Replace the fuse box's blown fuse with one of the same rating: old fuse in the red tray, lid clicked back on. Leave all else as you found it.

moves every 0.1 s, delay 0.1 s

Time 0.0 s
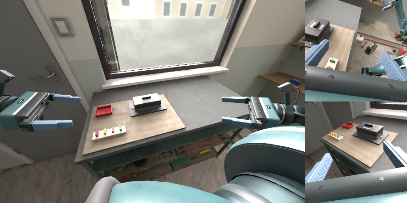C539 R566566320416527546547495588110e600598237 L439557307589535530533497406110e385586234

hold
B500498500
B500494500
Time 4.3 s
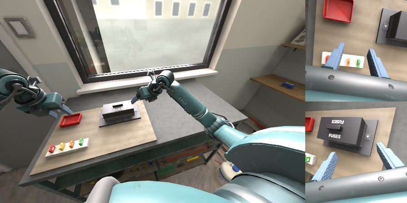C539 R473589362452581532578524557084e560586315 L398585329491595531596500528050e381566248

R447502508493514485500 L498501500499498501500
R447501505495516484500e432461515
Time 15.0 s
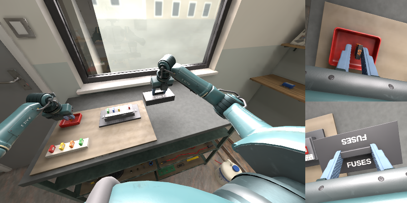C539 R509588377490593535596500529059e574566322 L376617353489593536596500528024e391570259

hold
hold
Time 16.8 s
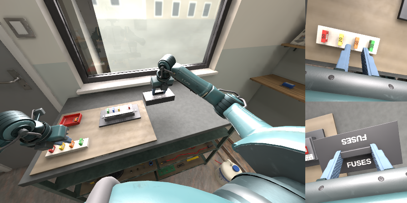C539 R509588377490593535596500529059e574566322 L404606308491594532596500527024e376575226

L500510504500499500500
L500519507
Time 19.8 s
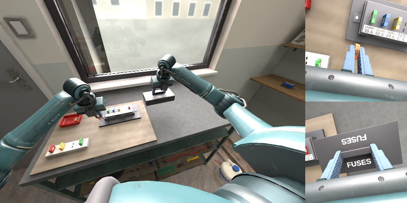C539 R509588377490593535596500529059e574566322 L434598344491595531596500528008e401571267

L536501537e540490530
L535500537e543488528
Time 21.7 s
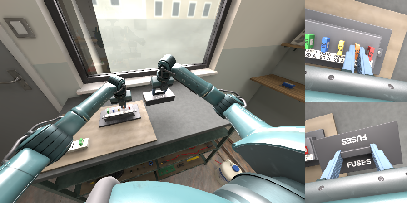C539 R509588377490593535596500529059e574566322 L454608369491594532596500528008e430564283

hold
L500508500
L500513500
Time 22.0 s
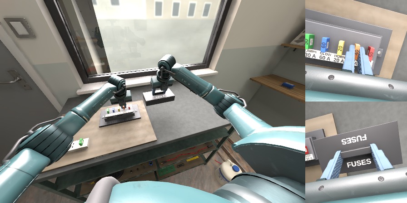C539 R509588377490593535596500529059e574566322 L454608369491594532596500528008e430564283

L500517500
L500520500
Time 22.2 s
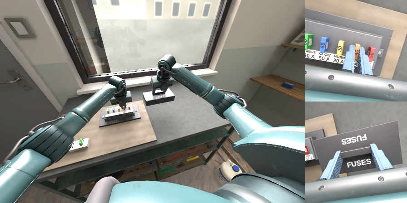C539 R509588377490593535596500529059e574566322 L454609369491594532596500528008e430565283

L500522500
L500519500
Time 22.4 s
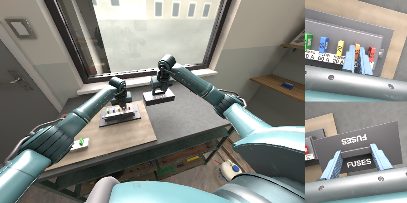C539 R509588377489593535596500529059e574566322 L454611370491594533596500528008e430565283

L500514500
L500508500
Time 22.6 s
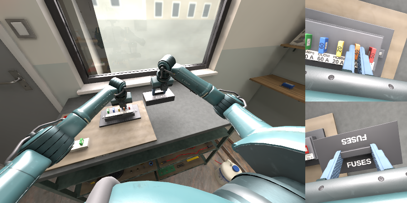C538 R509588377489593535596500529059e574566323 L454611370491594533596500528008e430565284

L500502500
L500498499
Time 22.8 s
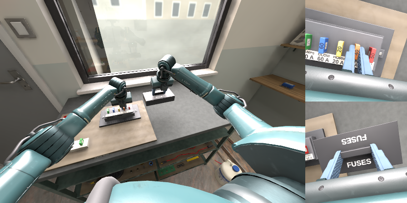C539 R509588377490593535596500529059e574566322 L454610369491594532596500528008e430565283

L500497500
hold
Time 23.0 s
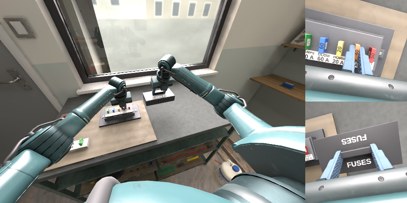C539 R509588377490593535596500529059e574566322 L454610369491594532596500528008e430565282

hold
hold
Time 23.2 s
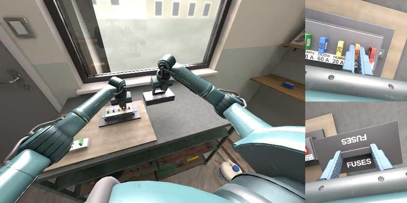C539 R509588377490593535596500529059e574566322 L454610369491595531596500528008e430565283

L501497499500500500514
hold
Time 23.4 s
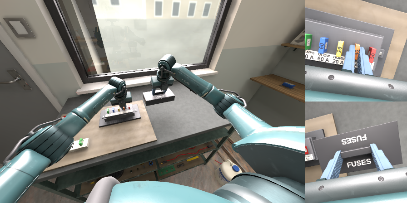C539 R509588377490593535596500529059e574566322 L455610369491595531596500528010e430565283

L500497499
hold
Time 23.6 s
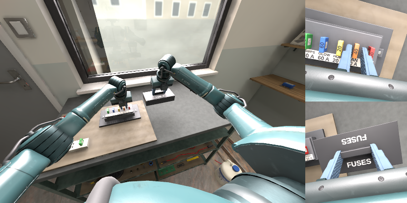C539 R509588377490593535596500529059e574566322 L455609369491594532596500528022e430564283

L500499500
L501487497
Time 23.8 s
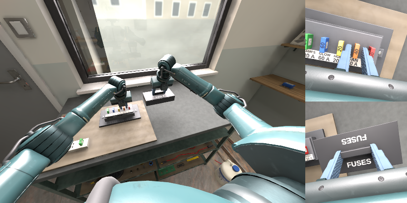C539 R509588377490593535596500529059e574566322 L455609369491595531596500528022e430564283

L500474492500500500528
L491470485
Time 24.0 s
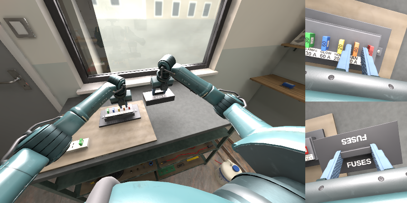C539 R509588377489593535596500529059e574566322 L455603367491594531596500528023e428563283

R497500499 L479473480e472503492
R484500497 L467480476
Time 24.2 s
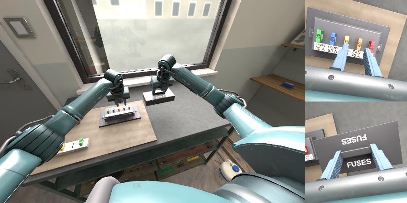C539 R509588377489593535596500529059e573566322 L450597363491594532596500528042e422563281

R468500494 L460488473
R455501492 L456492472
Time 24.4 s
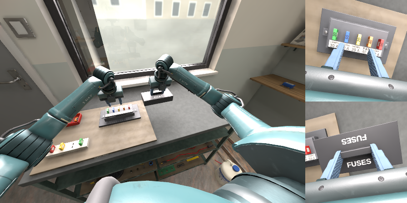C539 R502588376490593535596500529059e568566323 L442594357491594532596500528050e413565277

R448501491 L455492472
R447501490 L457492472
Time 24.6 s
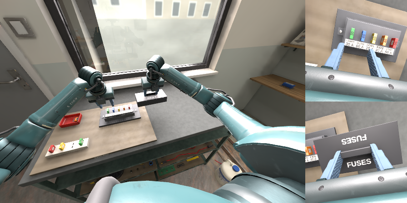C539 R491588374490593535596500529059e559566325 L433592351491594532596500528050e404566272

R447500490 L457492472
R447501490 L457491472e471504473
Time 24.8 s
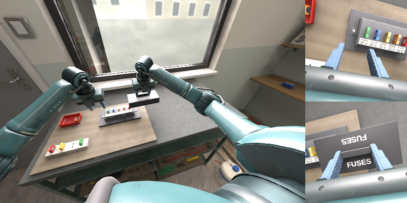C539 R480588372490593535596500529059e550565326 L423590345491594532596500528050e397567266

R446501490 L456491472
R446501490e451495493 L457492472
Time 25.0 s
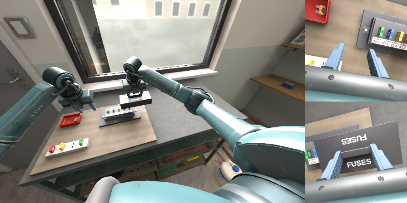C539 R465589369490593535596500529059e539563326 L411588338491594532596500528050e391568260

R448501490 L458492473
R456508491 L465493477
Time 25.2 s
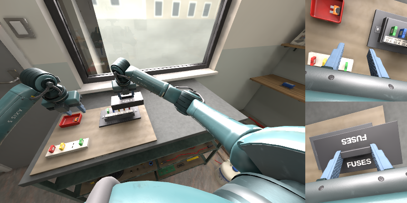C539 R457589368490593535596500529059e529562324 L405587333491594532596500528050e385567253

R466515494 L473494482499499500500
R481521497500500501500 L486497491
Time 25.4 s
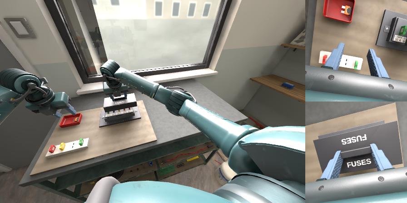C539 R449592366490593535596500529059e522561321 L398585329491595531596500528050e382567249

R494521499 L496499498
R500517500 L500500500500500500500
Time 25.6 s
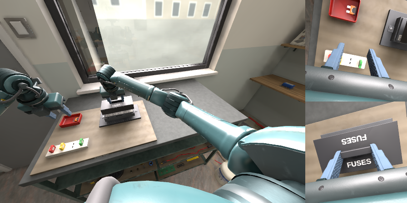C539 R447597366489593535596500529059e521563320 L397585329491595531596500529050e381566248

R501509500
R500504500
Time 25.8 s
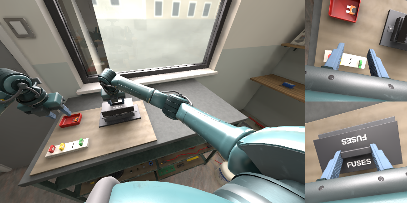C539 R447599366489593535596500529059e521564320 L397585329491595531596500529050e381566248

hold
hold
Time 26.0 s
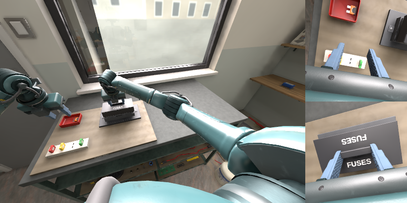C539 R447600366489593535596500529059e521564320 L397585329491595531596500529050e381566248

hold
R500501500
R499503500
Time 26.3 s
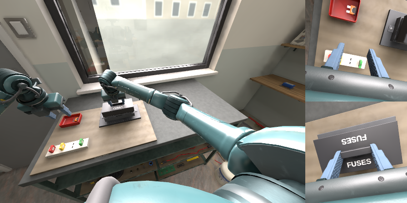C539 R447600366489593535596500529059e521565320 L397585329491595531596500529050e381566248

R499506500
R500507500
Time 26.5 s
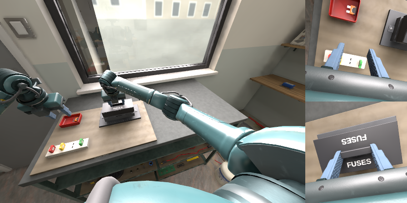C539 R447601366489593535596500529059e521565320 L397585329491595531596500529050e381566248

R500508500
R500508500
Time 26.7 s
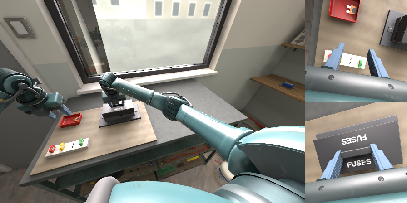C539 R447603366489593535596500529059e521566320 L397585329491595531596500529050e381566248

R500510500
R501515500
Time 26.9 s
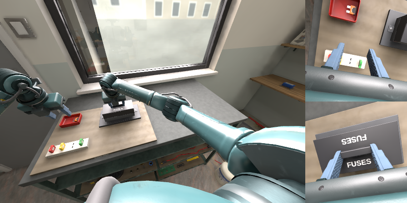C539 R447603366489593535596500529059e521566320 L397585329491595531596500529050e381567248

R501518500
R501519500
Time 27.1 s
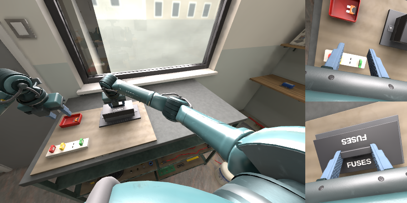C539 R446604367489593536596500529059e521566320 L397585329491595531596500529050e381567248

R501514500
R501508500
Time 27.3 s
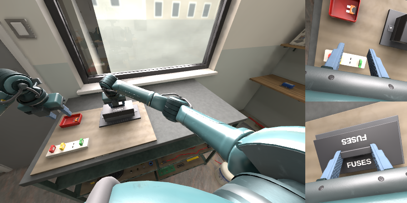C539 R446604367489593536596500529059e521566320 L397585329491595531596500529050e381567248

R501503499
R501498499
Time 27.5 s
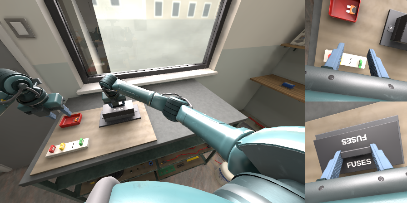C539 R447603366489593536596500529059e522566320 L397585329491595531596500529050e381566248

R501497499
hold
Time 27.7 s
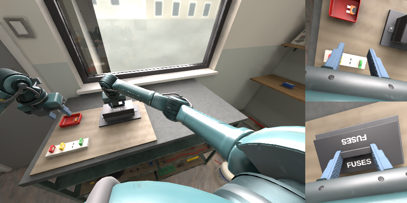C539 R447603366489593536596500529059e522566320 L397585329491595531596500529050e381566248

hold
hold
R501497499499500500517
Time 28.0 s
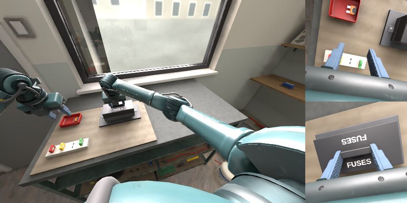C539 R447603366489593536596500529059e522566320 L397585329491595531596500529050e381566248

hold
hold
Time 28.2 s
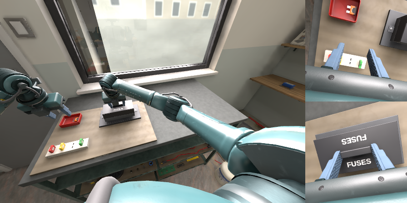C539 R447603366489593535596501529075e522566320 L397585329491595531596500529050e381566248

hold
R500498500499500500508
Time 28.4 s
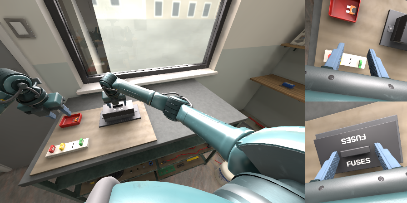C539 R447603366489593535596500529076e522566320 L397585329491595531596500529050e381566248

R501487497
R503476493
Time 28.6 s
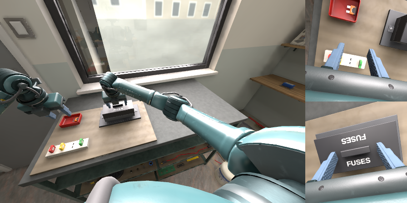C539 R447600365489593534596501529084e522565320 L397585329491595531596500529050e381566248

R511470487500500499500
R519470482499500499500e519491510
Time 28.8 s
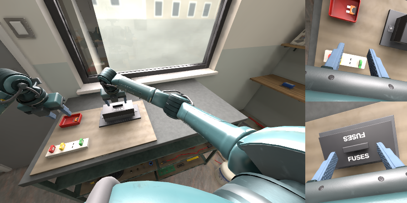C539 R449594363489593534596500529084e524563322 L397585329491595531596500529050e381566248

R526472478e527488513
R530477476498500499500e532482514
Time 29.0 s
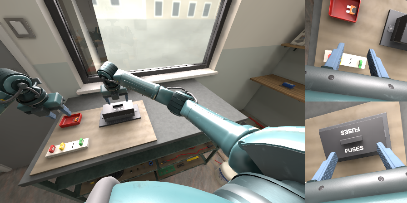C539 R454587358489593534596500529084e529561324 L397585329491595531596500529050e381566248

R527482478e529480512
R521487484498500499500e523484508
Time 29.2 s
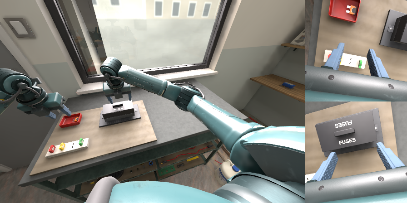C539 R460583354490594533596500529084e536556327 L397585329491595531596500529050e381566248

R512494491
R504498497
